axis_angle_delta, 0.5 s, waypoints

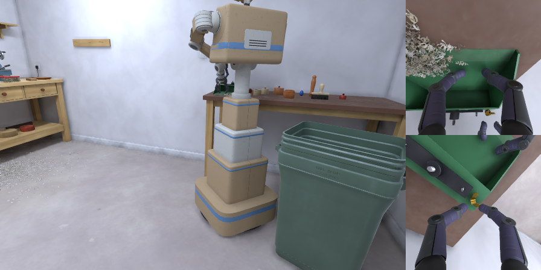R 504 -148 973, 0 0 -100, 19 98 0, 20, tips 0 -19 146, 0 18 147. L 382 -85 879, 36 -36 -86, 70 71 0, 30, tips 0 24 146, 0 -22 147. Base. Camera -1212 881 1116, 85 -42 -32, -44 -90 2

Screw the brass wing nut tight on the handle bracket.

right position: 0.0 0.0 0.0; rotation: 0.00 0.00 1.00 63.7; gripper: 2.1; thumb: 0.0 0.0 0.0; index: 0.0 0.0 0.0
left position: -0.1 0.2 -0.6; rotation: 0.87 0.48 -0.09 0.6; gripper: 3.0; thumb: 0.0 -0.1 0.0; index: 0.0 -0.1 0.0
base: 0.0 0.0 0.0
